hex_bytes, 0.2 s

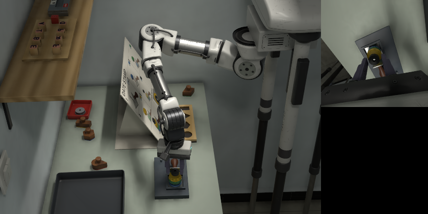R 15 1267 1317, 1 100 -1, -99 1 17, 37. Base. Camera 1351, -2 60 80, 100 3 0

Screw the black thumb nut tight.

800800800800800800DAE800800800
